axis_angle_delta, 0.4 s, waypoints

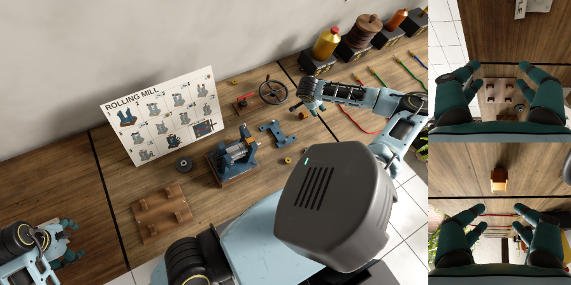R 393 -470 104, -1 -56 -83, 100 -1 0, 46, tips 18 -31 131, 19 31 131, -19 31 131, -19 -31 131. L 268 533 201, 0 0 -100, 100 1 0, 61, tips 19 39 131, 19 -39 131, -19 -39 131, -19 39 131. Base. Camera 104 183 915, 35 -21 -91, -44 -90 4

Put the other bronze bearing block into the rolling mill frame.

right position: 0.0 0.0 -4.1; rotation: -0.19 0.30 0.94 0.3; gripper: 4.6; thumb: 0.0 0.0 0.0; index: 0.0 0.0 0.0; middle: 0.0 0.0 -0.1; ring: 0.0 0.0 0.0
left position: 0.0 0.0 0.0; rotation: -0.24 0.06 -0.97 0.2; gripper: 6.2; thumb: 0.0 0.0 0.0; index: 0.0 0.0 0.0; middle: 0.0 0.0 -0.1; ring: 0.0 0.0 0.0
base: 0.0 0.0 0.0
